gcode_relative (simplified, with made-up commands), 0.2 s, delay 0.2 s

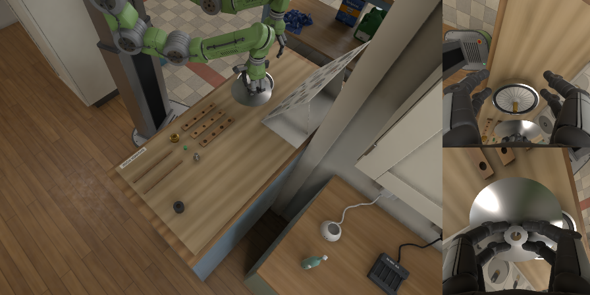R 547 -71 985, 0 0 -100, -67 74 0, 19, tips 19 -18 131, 18 17 131, -18 17 131, -18 -17 131. L 537 168 995, 0 -14 -99, 100 0 0, 91, tips 18 54 147, 18 -53 147, -18 -54 147, -18 54 146. Base. Camera 725 -828 1835, -18 46 -87, 92 40 2

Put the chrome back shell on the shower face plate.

T1 G91 G1 X-3.7 Y31.4 Z-1.6 A0.1 B0.2 C1.9 S4.4
T1 M100 (middle) 0.0 -0.8 -1.4
T2 G91 G1 X0.0 Y0.4 Z-0.1
